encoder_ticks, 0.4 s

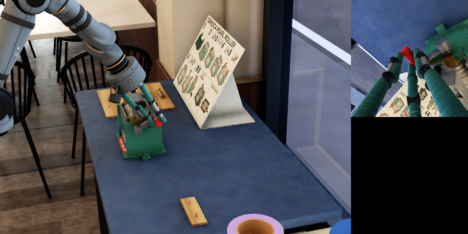R joints 46 -67 23 117 -46 18 -39, 617 -2 139, 50 0 -87, -87 -5 -50, 27. Torso joints 724. Base. Camera 318 -1519 880, 20 88 -43, 97 -24 -4
2574,1286,2311,3377,1521,2255,1609,27,724,0,0,2048

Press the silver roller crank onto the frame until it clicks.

2578,1291,2311,3381,1525,2248,1603,18,724,0,0,2048
